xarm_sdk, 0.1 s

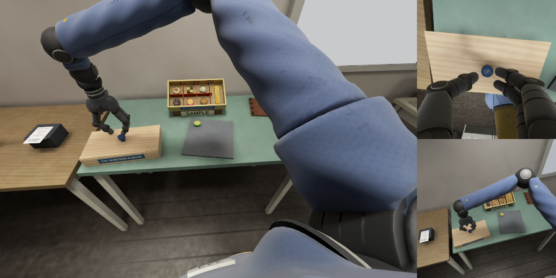R 792 112 130, 0 -1 -100, -25 -97 1, 33, tips 0 -28 176, 15 27 178, -15 27 178. Base. Camera 131 -36 632, 63 -29 -72, -42 -91 0
arm.set_servo_cartesian([792.5, 111.5, 129.7, 179.4, -0.4, -14.4])
arm.set_gripper_position(182)
arm.move_thumb(0.0, -28.3, 176.5)
arm.move_index(15.2, 27.0, 178.0)
arm.move_middle(-15.2, 26.8, 178.1)
base.move(0.0, 0.0, 0.0)

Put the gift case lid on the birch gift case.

arm.set_servo_cartesian([792.7, 111.9, 167.2, 179.3, -0.3, -14.4])
arm.move_thumb(0.0, -28.1, 176.4)
arm.move_index(15.2, 27.2, 178.3)
arm.move_middle(-15.2, 26.8, 178.2)
